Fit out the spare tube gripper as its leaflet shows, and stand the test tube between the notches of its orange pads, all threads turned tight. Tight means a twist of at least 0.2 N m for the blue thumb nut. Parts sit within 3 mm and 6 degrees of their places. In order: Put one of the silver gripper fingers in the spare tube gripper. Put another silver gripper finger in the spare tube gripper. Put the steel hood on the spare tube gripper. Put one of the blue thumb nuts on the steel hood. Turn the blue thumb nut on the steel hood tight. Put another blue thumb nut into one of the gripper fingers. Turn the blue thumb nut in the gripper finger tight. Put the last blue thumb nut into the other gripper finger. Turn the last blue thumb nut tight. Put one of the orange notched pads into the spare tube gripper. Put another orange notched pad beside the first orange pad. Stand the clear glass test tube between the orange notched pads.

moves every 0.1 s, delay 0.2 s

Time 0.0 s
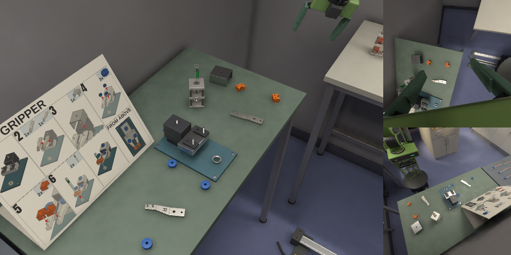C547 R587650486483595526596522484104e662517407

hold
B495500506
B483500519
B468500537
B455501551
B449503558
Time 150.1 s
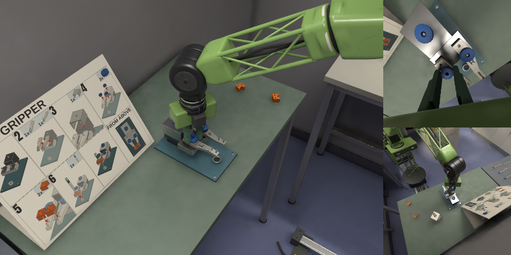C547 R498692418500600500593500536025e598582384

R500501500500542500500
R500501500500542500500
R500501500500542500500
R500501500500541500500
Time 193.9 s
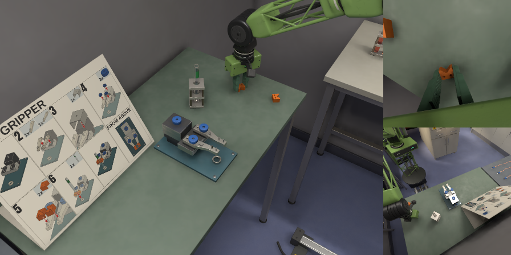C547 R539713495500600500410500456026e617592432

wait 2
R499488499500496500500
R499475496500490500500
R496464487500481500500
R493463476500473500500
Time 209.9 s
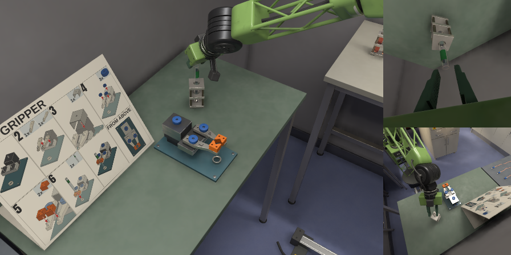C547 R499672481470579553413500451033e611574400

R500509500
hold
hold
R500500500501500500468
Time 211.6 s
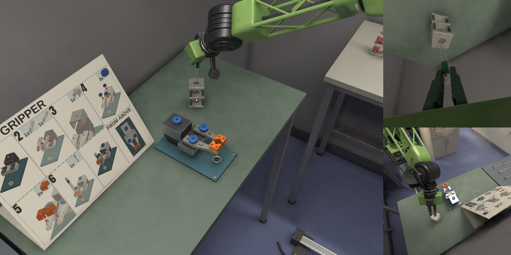C547 R499670481470579554413500451015e612572400

R506466470502493502500
R509478455502491501500
R510489445501490500500
R510494443500489499500
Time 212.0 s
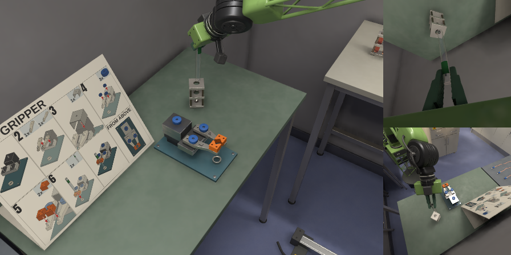C547 R500653475466577553415499447015e618561394

R511497444500489499500
R511497443500489499500
R512499443500489500500
R512500443500488500500
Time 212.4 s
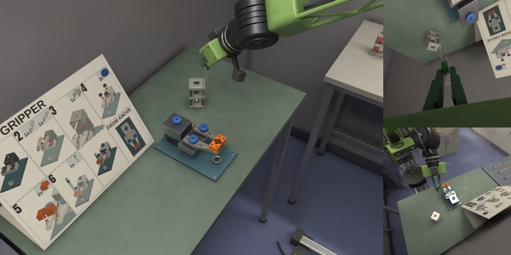C547 R505649448457576548426500433015e626549382

R511504444499488500500
R510510449498489499500
R507517463498492498500
R504520480499495498500
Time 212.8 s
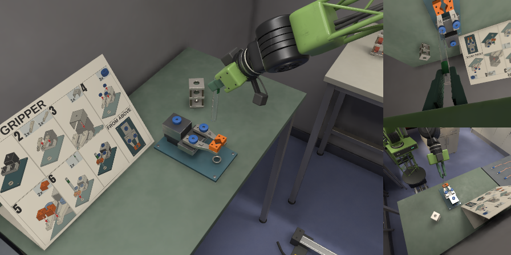C547 R509649427450576541437500422015e634539371

R501515492
hold
hold
hold
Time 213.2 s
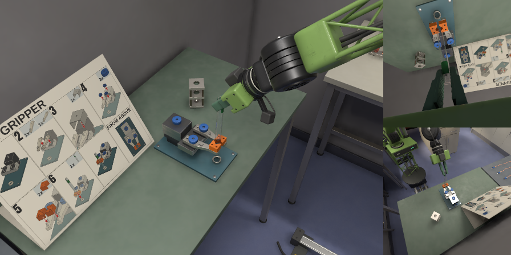C547 R511656416448578536444500417015e633539367

hold
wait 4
R499503502499500500500
R498506504498500499500
R498507504498500499500
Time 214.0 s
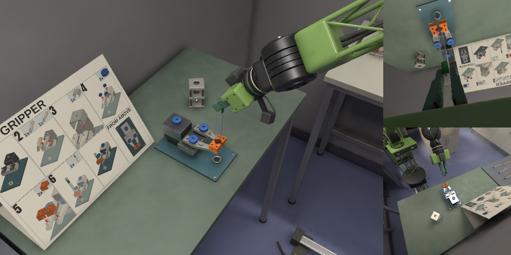C547 R511656416448578536444500417015e633539367

R499505501
R500506500
R500511500
R500518500
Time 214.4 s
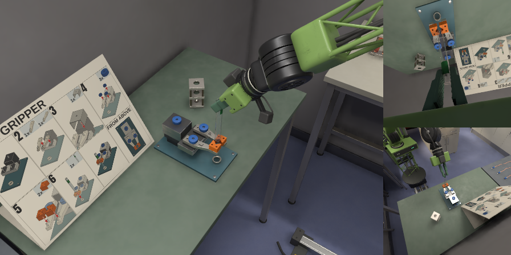C547 R510659417449579534444499417015e632540369

R500522500
R500525500
R500526499
R500525499
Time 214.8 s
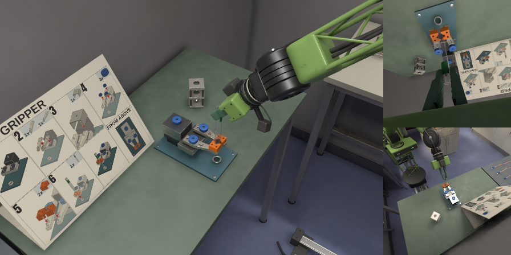C547 R510666418449579534444499417015e629543370

R501521500
R501516500
R500513500
R500510500
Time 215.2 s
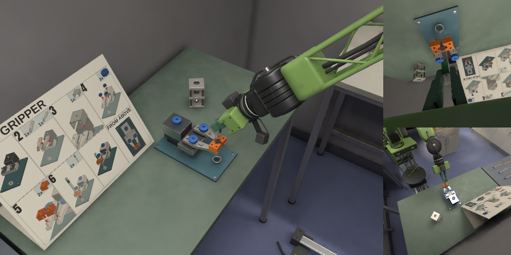C547 R510676417449579534444499417015e624547371

R500507500
hold
hold
R500500500500500500517
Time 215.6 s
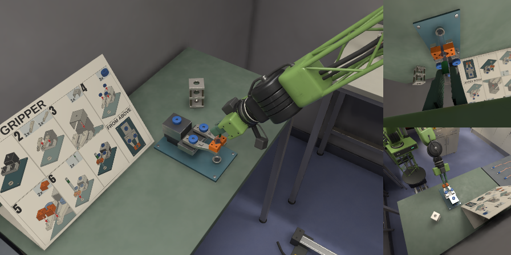C547 R510680417449579534444499417015e622549372

hold
hold
hold
hold
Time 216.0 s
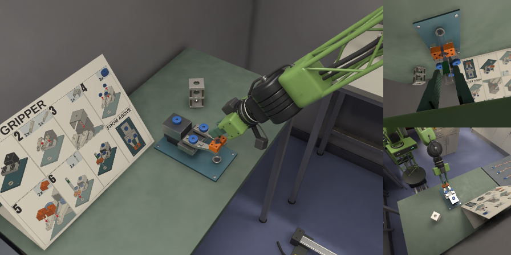C547 R510680417449579534444499417032e622549372

hold
hold
hold
R505493497
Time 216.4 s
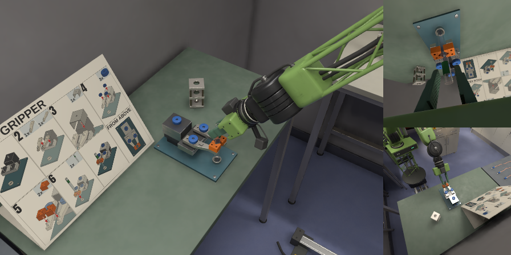C547 R510680417449579534444499417032e622549372

R511485492500500500538
R520472487
R526465483
R529459481
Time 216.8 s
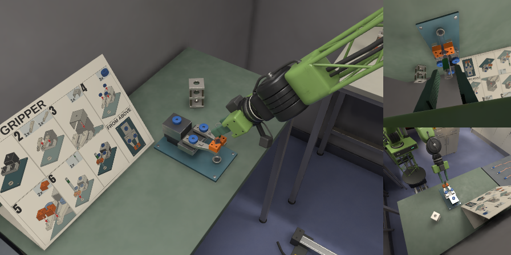C547 R513676415449579534444499417038e625547370

R529461480
R525468484
R519474488
R510486493
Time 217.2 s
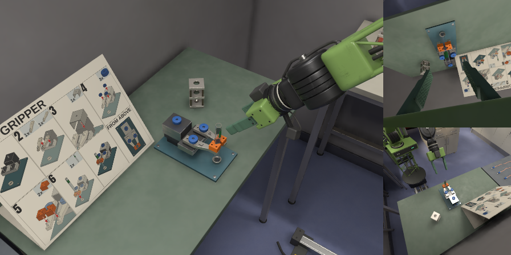C547 R525659407448579534444499417070e639534364

hold
hold
hold
hold
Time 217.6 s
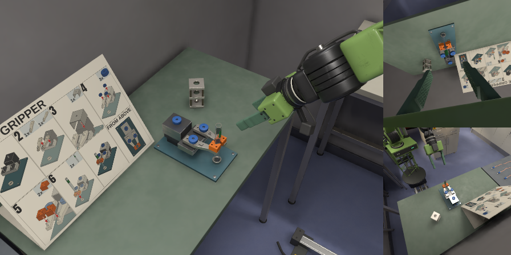C547 R529654405449579534443499417070e646529361

hold
hold
hold
hold
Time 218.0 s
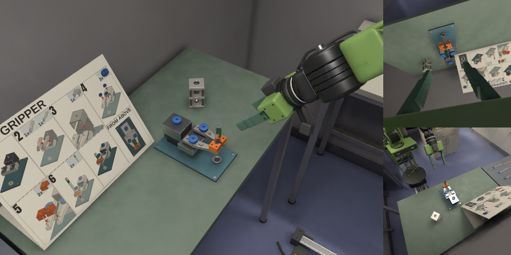C547 R529654405449579534444499417070e646529361

hold
hold
hold
hold
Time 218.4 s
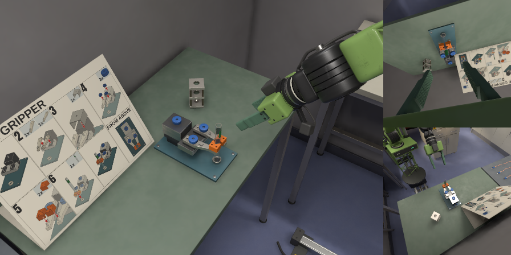C547 R529654405449579534444499417070e646529361

done
